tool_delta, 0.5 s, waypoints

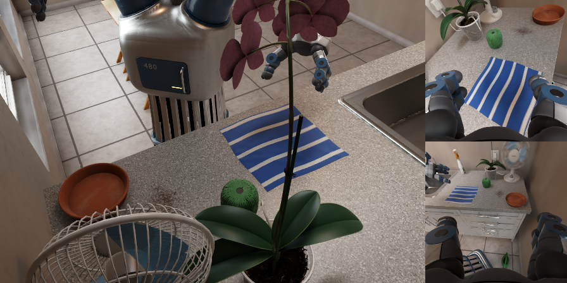R -366 306 803, 51 44 -74, -84 9 -53, 115, tips 0 -72 116, 15 70 117, -15 70 117. L 160 424 621, -38 59 -71, -82 15 56, 98, tips 0 61 117, 15 -59 118, -15 -59 118. Camera 1505, -3 71 71, 100 5 0

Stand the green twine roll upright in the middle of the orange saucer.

R500500500 L577511673527471452498t500500499i500500499m500500499
